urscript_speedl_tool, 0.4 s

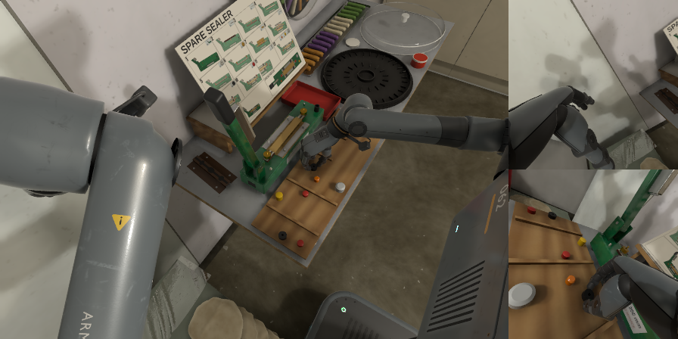R 129 785 538, -1 100 0, -99 -1 -16, 9, tips 17 28 124, 25 63 125, 6 44 74, -13 40 67. L -244 349 209, 0 100 0, 85 0 -53, 96, tips 17 13 122, 29 -106 123, 6 -107 125, -18 -107 121. Base. Camera 1660, -6 83 56, 100 7 0

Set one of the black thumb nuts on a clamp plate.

speedl(in_tool([-0.002, 0.003, -0.035, 0.00, 0.00, -0.03]), a=5) # right
rq_move(255) # right
set_thumb([0.001, 0.017, -0.005]) # right
set_index([-0.003, -0.017, -0.005]) # right
set_middle([0.000, 0.000, -0.009]) # right
set_ring([0.000, 0.000, -0.009]) # right
speedl(in_tool([0.000, 0.000, 0.000, 0.00, 0.00, 0.00]), a=5) # left
rq_move(0) # left
set_thumb([0.000, 0.000, 0.000]) # left
set_index([0.000, 0.000, 0.000]) # left
set_middle([0.000, 0.000, 0.000]) # left
set_ring([0.000, 0.000, 0.000]) # left
set_base([0.000, 0.000, 0.000])
